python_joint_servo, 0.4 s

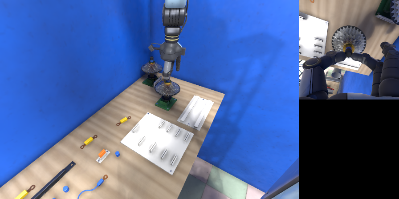R joints 4 61 -11 100 28 22 15, 696 -141 180, 0 0 -100, 64 -77 -1, 14, tips 0 -21 159, 30 95 176, 0 16 160, -30 95 176. Torso joints 855. Camera 184 282 597, 64 -39 -66, -53 -85 -1
arm.servo_j([0.067, 1.071, -0.197, 1.739, 0.482, 0.385, 0.259])
arm.gripper.move(0.014)
arm.move_thumb(0.000, -0.021, 0.159)
arm.move_index(0.030, 0.095, 0.176)
arm.move_middle(0.000, 0.016, 0.160)
arm.move_ring(-0.030, 0.095, 0.176)
torso.move(0.855)

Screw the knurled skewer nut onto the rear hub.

arm.servo_j([-0.063, 1.108, -0.369, 1.738, 0.807, 0.462, 0.903])
arm.gripper.move(0.000)
arm.move_thumb(0.000, -0.009, 0.152)
arm.move_middle(0.000, -0.002, 0.150)
arm.move_ring(-0.030, 0.094, 0.177)
